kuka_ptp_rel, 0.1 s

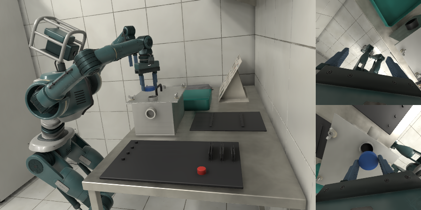R joints 121 16 -100 74 -61 97 108, 488 -57 233, 0 0 -100, -78 -63 0, 55. L joints 158 64 -119 106 -54 114 -108, 327 330 302, 0 0 -100, 49 -87 0, 110. Torso joints 266. Base. Camera 710 -1176 464, -16 95 -27, 99 14 -10

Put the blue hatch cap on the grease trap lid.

R: PTP_REL {A1 -0.69, A2 0.53, A3 -0.41, A4 -0.09, A5 -0.62, A6 -0.47, A7 -0.81}
R: GRIP(44.9)
L: PTP_REL {A1 -0.05, A2 -0.08, A3 -0.01, A4 -0.04, A5 0.00, A6 -0.04, A7 0.00}
